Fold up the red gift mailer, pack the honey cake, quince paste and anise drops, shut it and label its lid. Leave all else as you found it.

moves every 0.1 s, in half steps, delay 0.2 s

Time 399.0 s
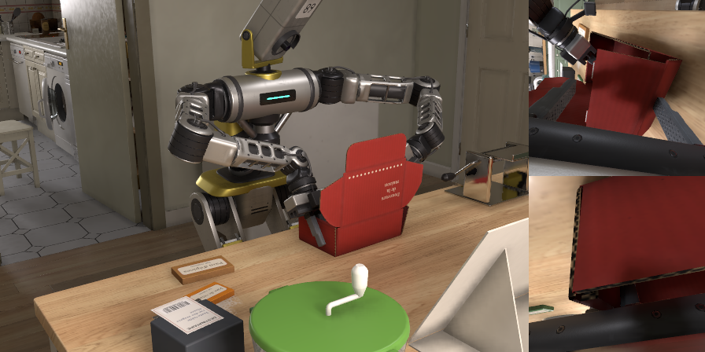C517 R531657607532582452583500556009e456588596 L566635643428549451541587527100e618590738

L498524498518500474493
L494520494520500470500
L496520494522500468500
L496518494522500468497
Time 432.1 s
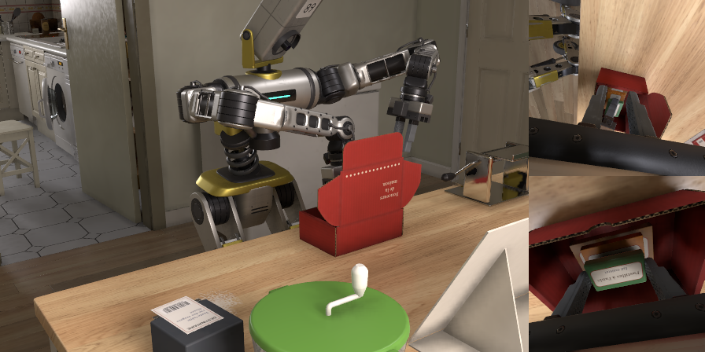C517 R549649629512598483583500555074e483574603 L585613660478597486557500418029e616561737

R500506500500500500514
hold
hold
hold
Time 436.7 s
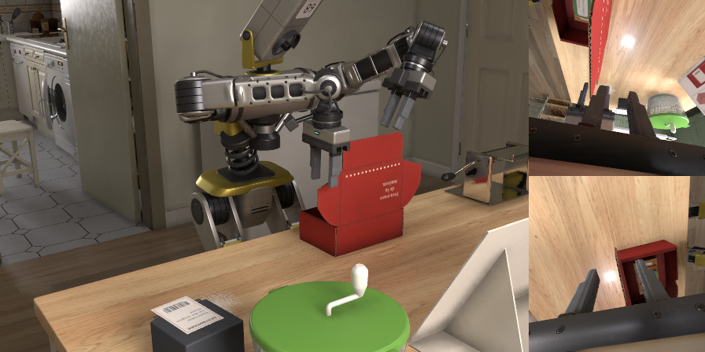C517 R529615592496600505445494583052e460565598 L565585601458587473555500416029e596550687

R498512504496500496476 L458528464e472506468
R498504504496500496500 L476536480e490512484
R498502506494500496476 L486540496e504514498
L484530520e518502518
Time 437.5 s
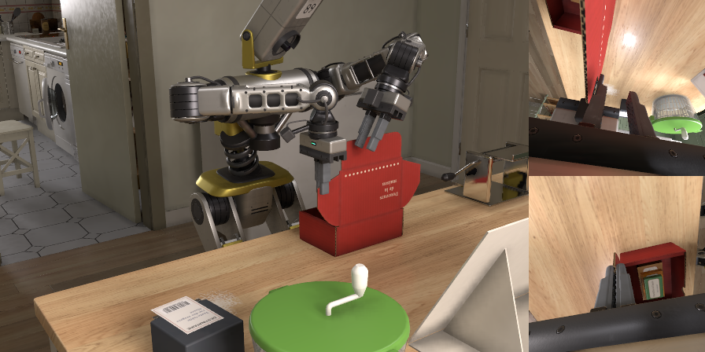C517 R529619593500600500445500584002e457566597 L551596600459587472556500417028e595551684

R498500500 L502540548502502500537e530504536
R494500500502518502500 L514550542e528510530
R492500506502534502500 L518556536502502500504e526516526
R490500510502538502500 L522562528
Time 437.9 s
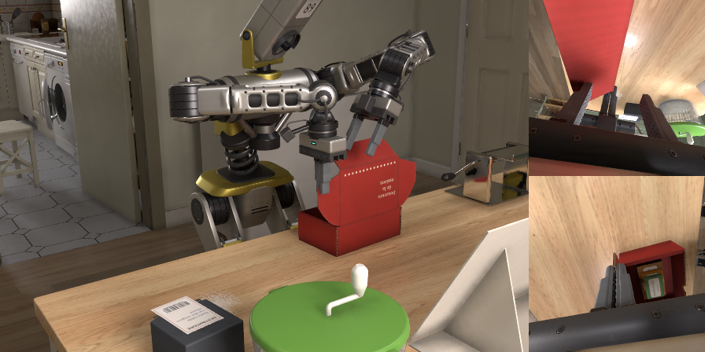C517 R529619594500600499448501585002e456566597 L550602609458586471556499417066e601551692

R490500512502538502500 L524562522502502498492
R492500512502540502500 L528560516
R494500512502540502500 L526556510502502496472
R496500514500540502500e498490502 L516538504
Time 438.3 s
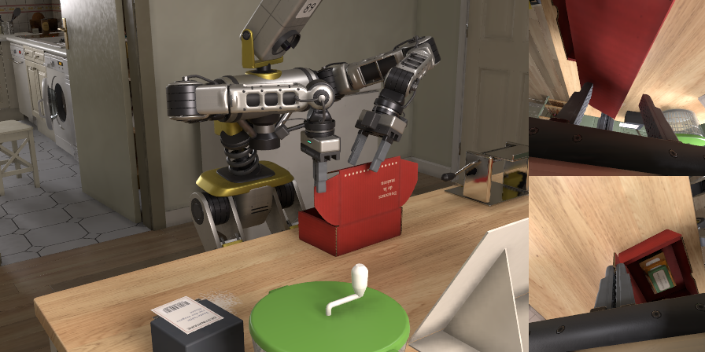C517 R527619597500600500473500596002e455566597 L555614614457586471556500417062e606557696

R496500514500540500500e496490502
R498500514500538500500e500492502 L504508500502500500497
R500500514502538502500
R500500514502538502500 L502504500
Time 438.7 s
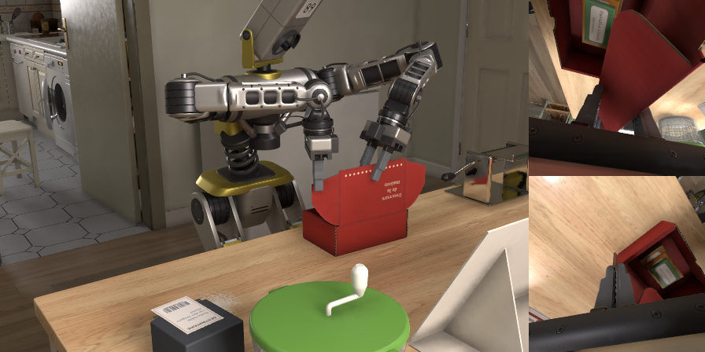C517 R527619600500600499501501600002e454564598 L557618615458586472555500417036e607559696

R502500516502538502500 L502504500500500498500
R502500514502540502500
R504500514502538502500
R506500514500538500500
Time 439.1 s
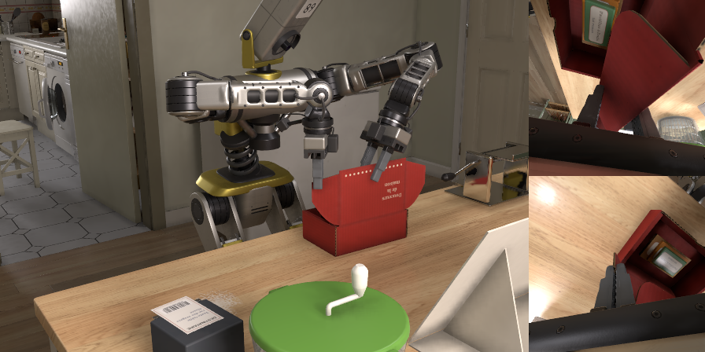C517 R527619604500600500529500596002e455563598 L557618615458586472555500417036e607559696

R506500514500538500500
R508500514502538500500e510488504
R508498512502538500500
R510500512502538500500
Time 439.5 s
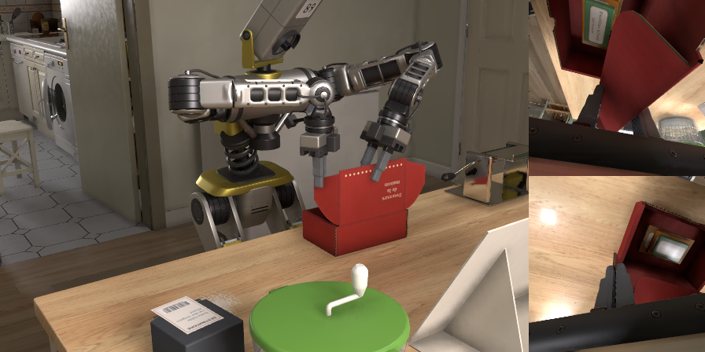C517 R529619607500600500554500584002e457562598 L557618615458587472555500417036e607559696

R510500512502538500500
R512500510502538500500
R512500510502538500500
R512500510502538500500
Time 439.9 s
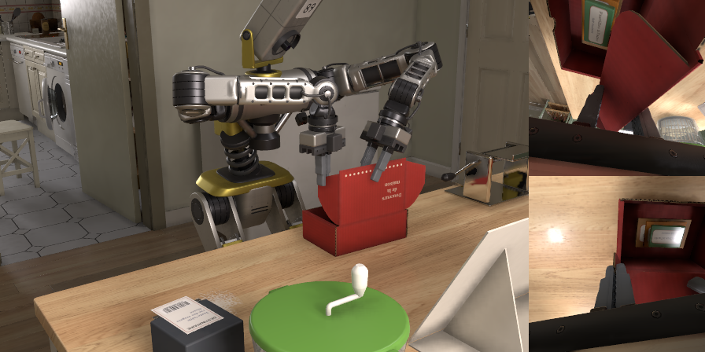C517 R531619609500600500575500566002e459560599 L557618615458587472555500417036e607559696

R512500508502536500500
R508500504502522500500
hold
R500500500
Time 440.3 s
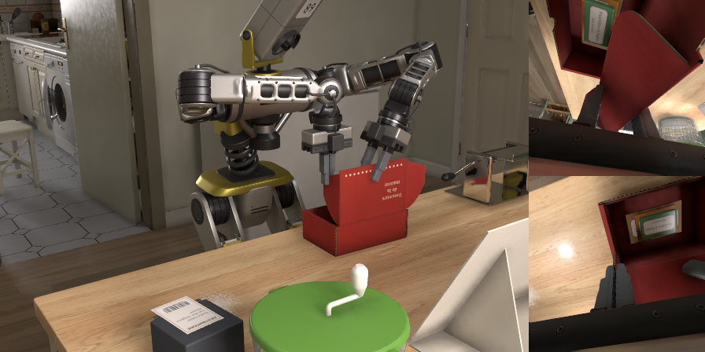C517 R533619611500600500588500547002e462560600 L557618615458587472555500417036e607559696

hold
L504502504
L520502518e510496522
L540502532502500498530e516496536
L554500540508500488500e512486536
L562502539516500476532e500474522
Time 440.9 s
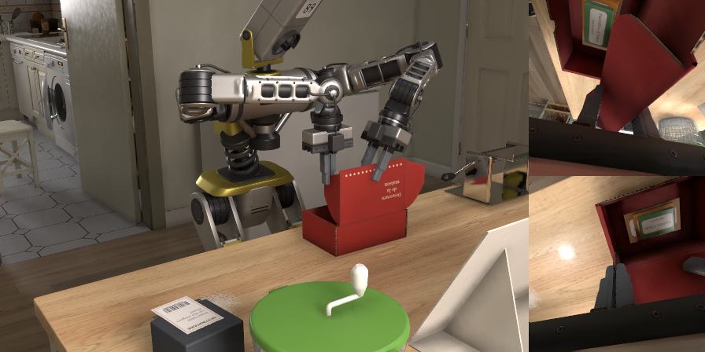C517 R533619611500600500588500547002e462560600 L559618617458587473555500416036e608559700

L560500537520500470500
L562500535520500468500
R500500500500500500500 L564500535520500468500
L564502533520500470495e486472496
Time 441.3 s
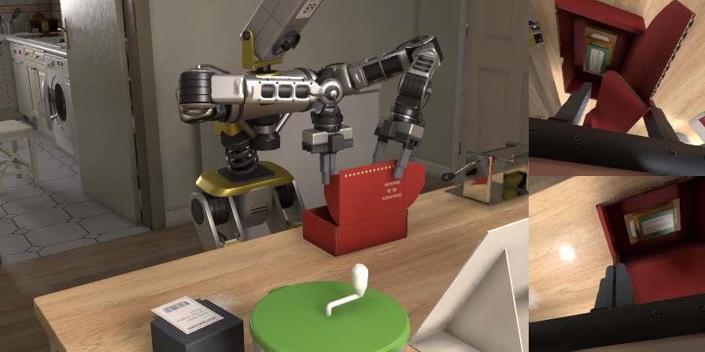C517 R533619611500600501589500546002e462560600 L572618626474595483555500417068e608553703

L566504529520500472500
L562504523518500474500
L538504514512500484500
hold
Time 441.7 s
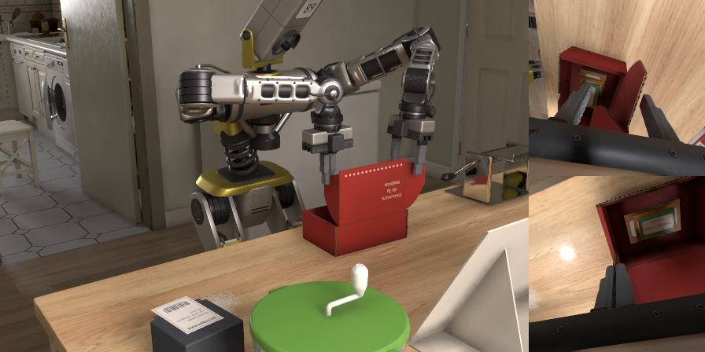C517 R533619611500600501589500546002e462560599 L587619632495600497555500416068e606549702

L502500500
L500500500500500500481
hold
L500500500500500500460
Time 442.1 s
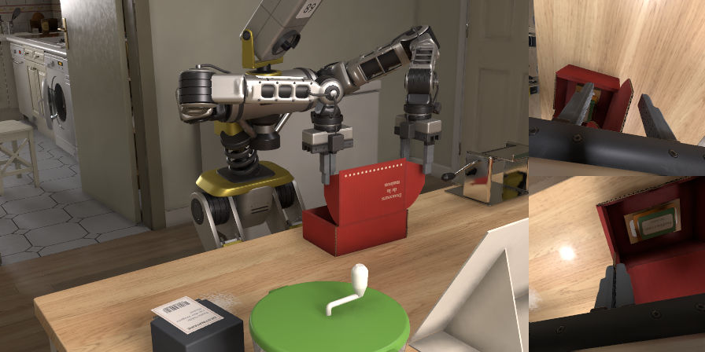C517 R533619611500600501589500546002e462560599 L590619633500600500555500416048e605549702

L500500500500500500460
L498500500500500500486
hold
hold
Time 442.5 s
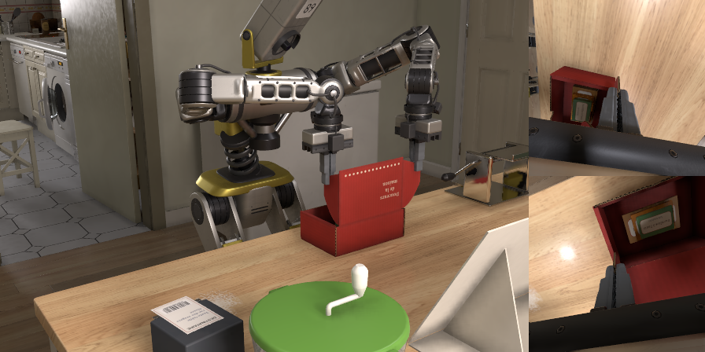C517 R533619611500600500588500547002e462560600 L590619633500600500555500417002e605549702

hold
L498500500500498500500
L494502504500484500500
L490502510500470500500
L488500512500464500500
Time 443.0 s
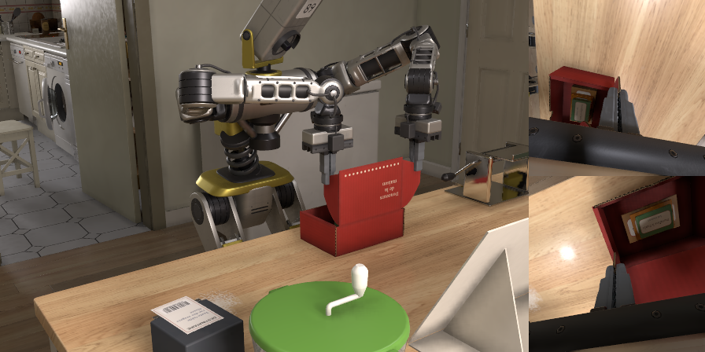C517 R533619611500600500588500547002e462560600 L590619634500600500557500418002e605549702

L486500510500464502500e494486506
L486500510500464502500
L484500510500462500500e500498504
Re500492502 L484500508500462500500e506508504
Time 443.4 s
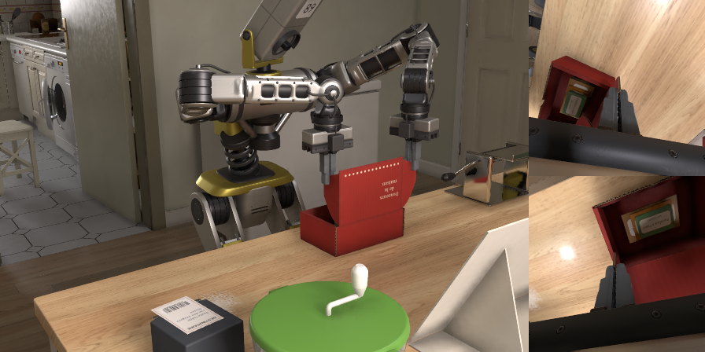C517 R533619611500600500588500547002e462560600 L588619636500600500576500436002e604546704

L484502506500464502500
R502500502 L484502506500464502500
L484500504500462500500
L482500504500462500500
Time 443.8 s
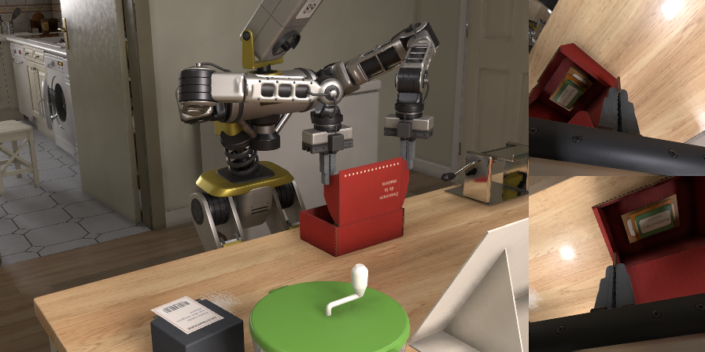C517 R533619611500600500589500547002e462559600 L585619638500600500591500459002e605546705

L482500502500464502500
L482500502500464502500e490486494
L482500500500464500500
L482500500500464500500e496498492
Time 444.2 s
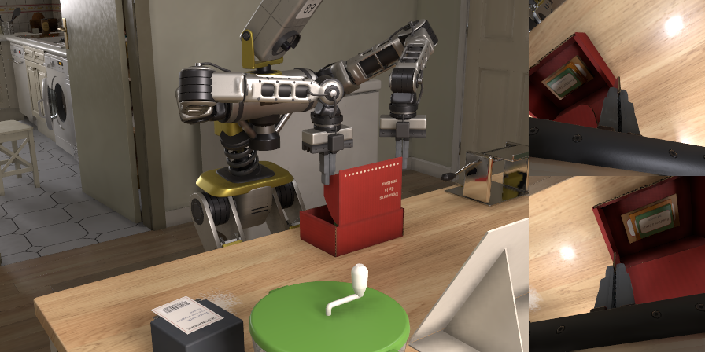C517 R533619611500600500589500546002e462559600 L581619639500600500599500486002e604544704

L482500498500464502500e502508494
L482500496500464502500e498504492
L482500496500464500500
L482500494500464500500
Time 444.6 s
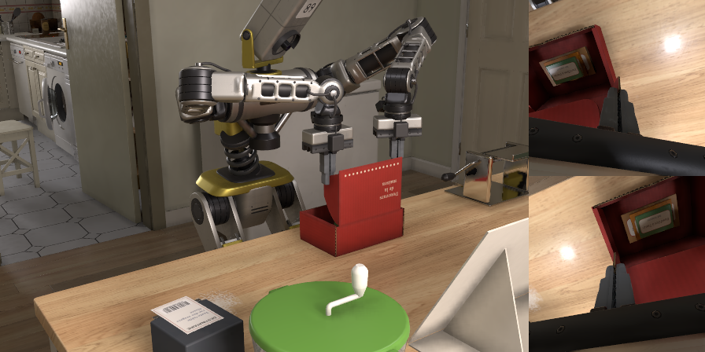C517 R533619611500600500589500546002e462559600 L578619639500600500599500514002e603544703

L482500494500464502500
L484500492500464502500
L484500492500464500500
L484500490500464500500e484486486
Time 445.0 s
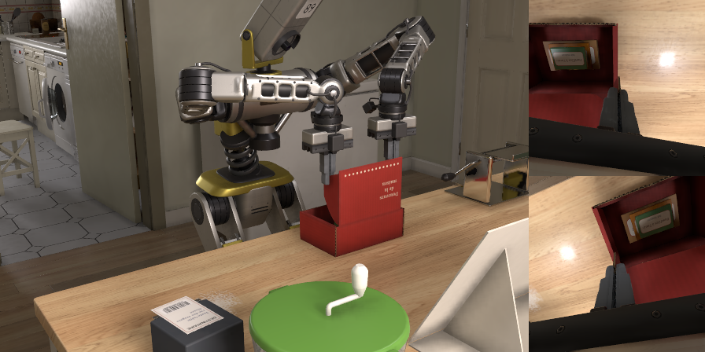C517 R533619611500600500589500546002e462559600 L574619638500600500591500541002e601542701

R500500502498500498500 L486502492498466500500
R498506504488498492500 L488508498488480492500e496492504
R496514506476498484500 L492516506478496484500e508498518
R494518508472496480500 L494520508472504482500e512502522
